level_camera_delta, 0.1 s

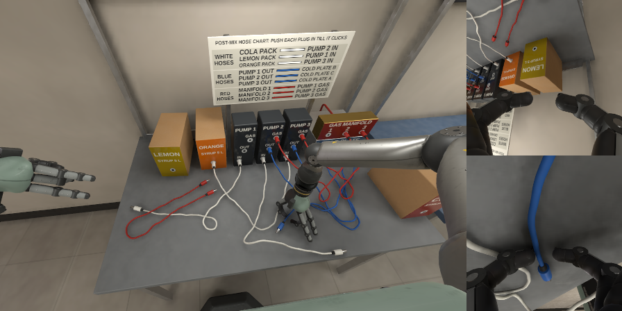R 219 734 314, -17 94 -30, 68 -11 -72, 19, tips 0 -19 129, 23 102 129, 0 17 131, -23 103 129. L -440 405 305, 31 75 59, -88 0 47, 25, tips 0 22 129, 23 -103 129, 0 -21 130, -23 -102 129. Base. Camera 738, 0 74 67, 100 0 0

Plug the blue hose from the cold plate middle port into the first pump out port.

R496502495500495499502t500498502i500500500m500500500r500500500 L500500500500500500501t500500500i500500500m500500500r500500501 B500500500
